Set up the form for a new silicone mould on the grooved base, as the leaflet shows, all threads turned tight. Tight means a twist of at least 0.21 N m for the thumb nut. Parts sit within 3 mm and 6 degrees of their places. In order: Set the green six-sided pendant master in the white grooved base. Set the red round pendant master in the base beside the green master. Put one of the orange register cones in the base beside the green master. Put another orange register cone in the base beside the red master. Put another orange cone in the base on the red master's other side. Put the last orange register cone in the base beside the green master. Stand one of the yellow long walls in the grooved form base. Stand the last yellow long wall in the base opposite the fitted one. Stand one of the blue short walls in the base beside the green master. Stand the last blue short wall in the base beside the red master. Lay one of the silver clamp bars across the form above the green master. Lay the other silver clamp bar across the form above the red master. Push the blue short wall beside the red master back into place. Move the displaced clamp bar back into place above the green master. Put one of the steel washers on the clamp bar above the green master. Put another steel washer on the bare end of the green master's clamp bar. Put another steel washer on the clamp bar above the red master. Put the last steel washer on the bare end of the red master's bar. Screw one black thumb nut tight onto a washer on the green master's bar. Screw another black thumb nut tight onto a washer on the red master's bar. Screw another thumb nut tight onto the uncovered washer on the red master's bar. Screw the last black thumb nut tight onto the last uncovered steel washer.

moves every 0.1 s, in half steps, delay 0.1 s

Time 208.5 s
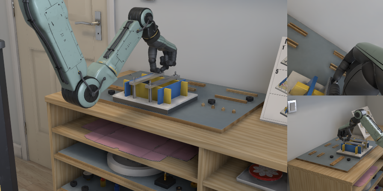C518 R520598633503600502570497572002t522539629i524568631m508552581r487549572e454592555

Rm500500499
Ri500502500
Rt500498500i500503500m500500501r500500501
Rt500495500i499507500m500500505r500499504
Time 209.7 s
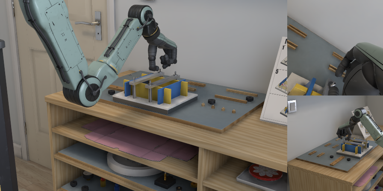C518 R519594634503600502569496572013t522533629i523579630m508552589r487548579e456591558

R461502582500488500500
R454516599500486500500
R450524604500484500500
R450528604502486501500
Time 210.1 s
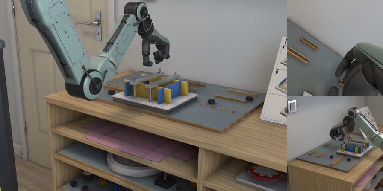C518 R511595653502600502562497579013t522533629i523579630m508552590r487548579e455587568

R451530602502486501500
R451530602503484499500
R450532604503484499500
R451534602502486501500
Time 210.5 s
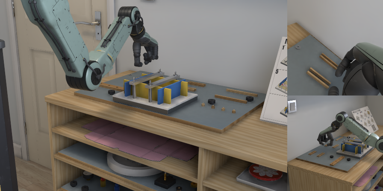C518 R501601673502600502554497584013t522533629i523579630m508552590r487548580e454584576

R452534598504486501500
R453534594504486499500
R464532575503490499500
R475528553502492501500
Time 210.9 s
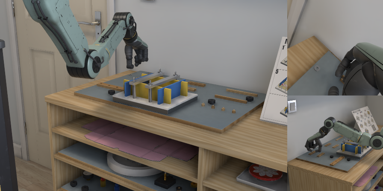C518 R490610697502600502543498590013t522533629i523579630m508552590r487548580e452575590

R487522527
R498514508
hold
hold
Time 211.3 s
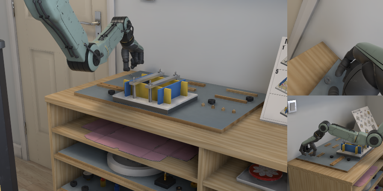C518 R487614703501600502541497591013t522533629i523579630m508552590r487548580e451574592

hold
hold
R502516515
R499530529502500501500
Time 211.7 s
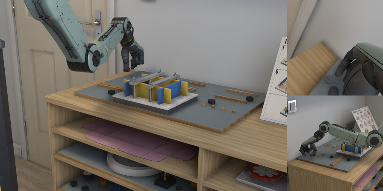C518 R488615704501600503541497591013t522533629i523579630m508552590r487548580e452573592

R497528522
R499516508
R500510500
R501510498
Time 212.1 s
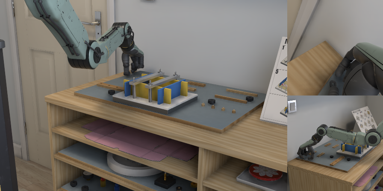C518 R487620707501600503541496591013t522533629i523579630m508552590r487548580e452571594

hold
hold
Rt500501500i500498500
Rt500505500i500495500
hold
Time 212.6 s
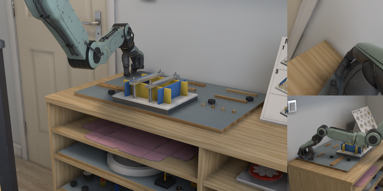C518 R487620707501600504541496591012t522534628i523578630m508552590r487548580e452572594

Ri500495500
Ri500495500
hold
Rt500502500i500495500
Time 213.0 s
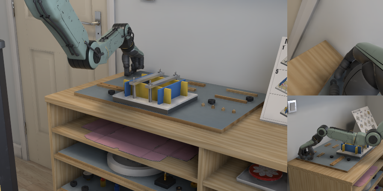C518 R488620707501600504541496591005t522538628i524573630m508552590r487548580e452572594

Rt500502500i500495500
Rt500503500
Rt500499500i500499500
Rt500502499i500498499m500500498r500500499
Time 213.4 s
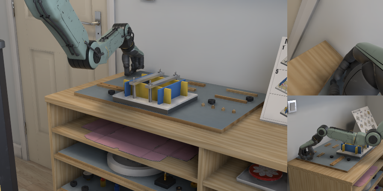C518 R488620707501600504541496591003t522539629i524570631m508552590r487548580e452571594

Ri501497498m500499496r500500496
Rt501504498i501496498
R499496496m500500496r500500496
R500486487m500500496r500500497
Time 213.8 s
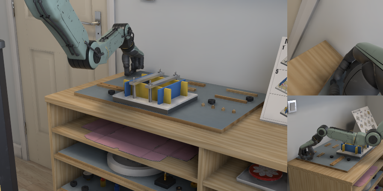C518 R488620707501600504541496591003t522539628i525569631m508551586r487548576e452571594

R502478467t500503499i500496499m500500496r500500497
R505474443t500502499i500497499m500500497r500501497
R508472421m500501498
R510470409r500501500
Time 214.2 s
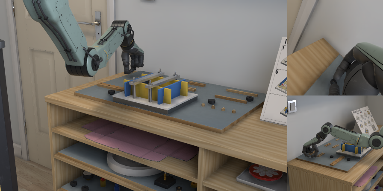C518 R488615695501600504541496591003t522539628i524569631m508552581r487549572e451579584

R510468401t500503499m500501500
R512466390t500504499i501496498r500501500
R511466384m500500499r500501499
R513468380t500505499r500501498
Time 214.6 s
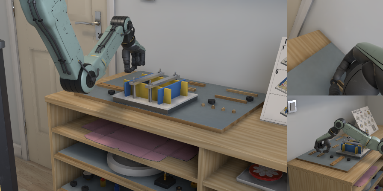C518 R490607671502600505541495591003t522539629i524569631m508553581r487550572e449589569

R513468380m500501498
R512468382m500501498r500500498
R512470382
R512470382
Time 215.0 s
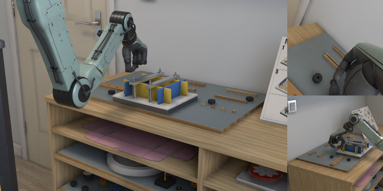C518 R492600645502600505541495591003t522539629i525569631m508554578r487550570e446595553

R513470380
R511472380
R510476382
R511478384
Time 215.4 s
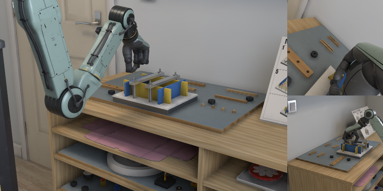C518 R494594618502600505541495591003t522539629i525569631m508554578r487550569e443597541

R510486401
R509496425
R506504456
R503510484
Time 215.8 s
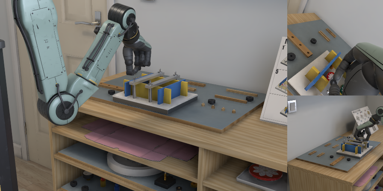C518 R496592601501600505541495591003t522539629i525569631m508554578r487550569e439599534

R501508498t501504498
Rt501503498i500497499m500499501r500500501
Rm500499502r500500502
Rm500499503r500499503
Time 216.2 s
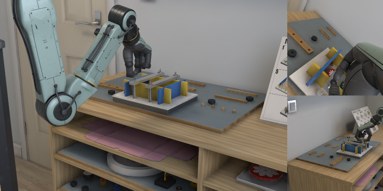C518 R496593601501600504541496591003t522539629i524569631m508553579r487550570e439599534

hold
R502502501
R504502501
R502504501
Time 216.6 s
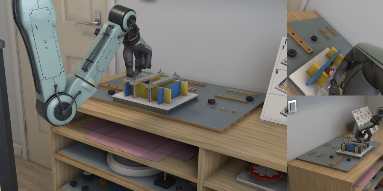C518 R496594601501600504541496591003t522539629i524569631m508552581r487549572e439599534

R500506500
R500510500
R500510500
R500512500
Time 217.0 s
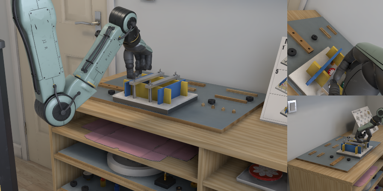C518 R496595601501600504541496591002t522540628i524569631m508552581r487549572e438599534

R500514500
R500512500
R500508500
R500504500
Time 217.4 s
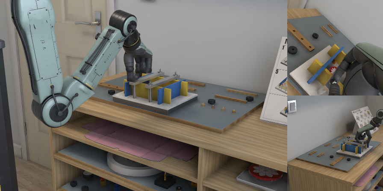C518 R496598601501600504541496591002t522540628i524569631m508552581r487549572e436599532

R500502500
hold
hold
Rt500502500
Rt500501500i500499500
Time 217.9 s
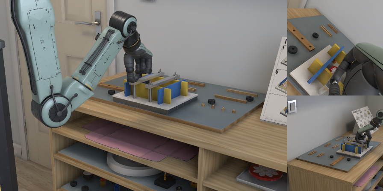C518 R496598601501600504541496591002t522540628i524569631m508552581r487549572e436599532

Rt500499500i500501500
hold
Rt500498500i500502500
Rt500498500i500503500
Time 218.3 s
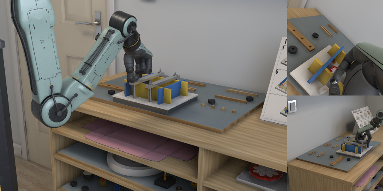C518 R496598601501600504541496591003t522539628i524570631m508552581r487549572e436599532

Rt500496500i499504500
Rt500494500i499508500m500500503r500499503
Rt500496500m500500506r500499505
Rt500499500m499500506r500499506
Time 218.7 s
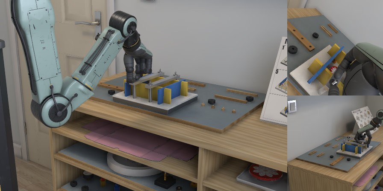C518 R496598601501600504541496591012t522533628i523577631m508552584r487549575e436599532

R500494500i500501499m499500505
R500474500t500501500
R500454500r500500501
R500444500
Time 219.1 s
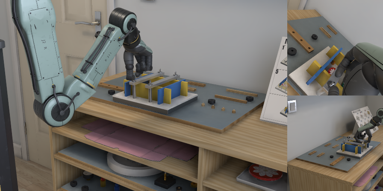C518 R496593601501600504541496591012t522534628i523578630m508552589r487548579e439598535

R499446502
R500468500
R500492500
hold
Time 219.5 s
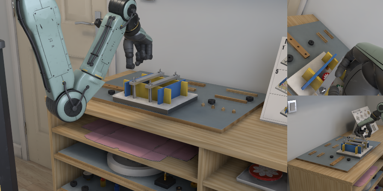C518 R496585601501600504541496591012t522534628i523578630m508552589r487548579e445597539

hold
Ri500500501
Rt500496506i498506508
Rt500483517i496521518
Rt501469520i496537517
Rt501461513i498537509
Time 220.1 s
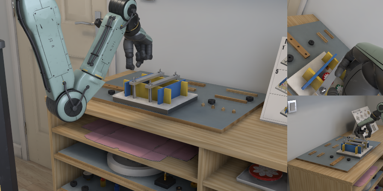C518 R496585601501600504541496591029t522524640i520593645m507552589r487548579e445597539

Rt499470503i500522501
Rt497483498i501510498
hold
hold
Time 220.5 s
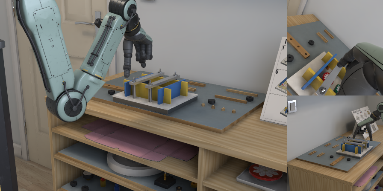C518 R496585601501600504541496591080t521489648i519622649m507552589r487548579e445597539

Ri500504499
R502500501t500505501i499500500
R529496503500512500500t500509501i500497500
R563494505500526500500t500511501i500492501
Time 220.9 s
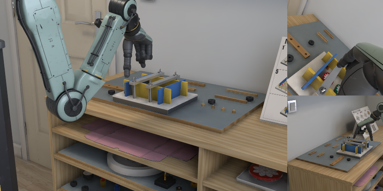C518 R497585601501600504542496591078t520490648i519621650m507552589r487548579e447597540

R592498508498536499500t499511500i500490500
R608506509498542499500t500511500i500490500
R614510511500544500500t500511500i500490500
R616512511501546498500t500511500i500490500
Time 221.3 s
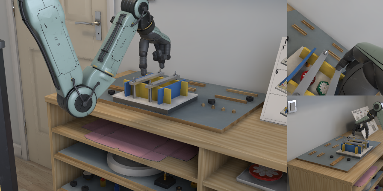C518 R515585602501600502563498578059t520503649i519610650m507552589r487548579e454595544

R617514510499546497500t500511500i500490500
R617516510499546497500t500511500i500490500
R616518511499546497500t500510500i500490500
R616520511499546497500t500509500i500489500
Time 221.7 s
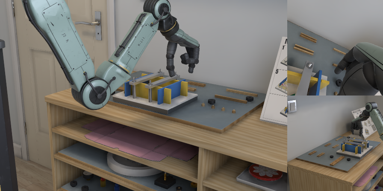C518 R544589604500600501588499548037t520518649i520596650m507552589r487548579e467589552

R616522511501546498500t500508500i500495500
R614522511501546498500t500502500i500494500
R608522509499544497500t500502500
R600522509499540496500i500495499
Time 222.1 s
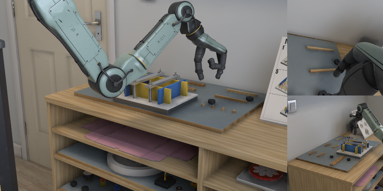C518 R569594606499600500599501515026t520525649i520588650m508552589r487548579e480580559

R591522510501536496500t500499500i500498500
R581524509501532498500t500502500
R575524507499530497500
R565528506499526497500t500502500
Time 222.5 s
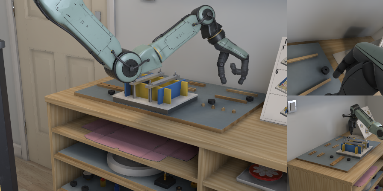C518 R589600608499600500599501489024t520526649i520586650m508552589r487548579e491569565

R551534506501520498500
R531530501501512496500
R513518500501506496500
R502508501
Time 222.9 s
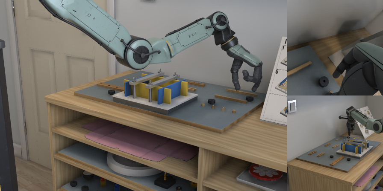C518 R599606608500600500597500476023t520527649i520586650m508552589r487548579e496564568

hold
hold
R502504501
R515518505
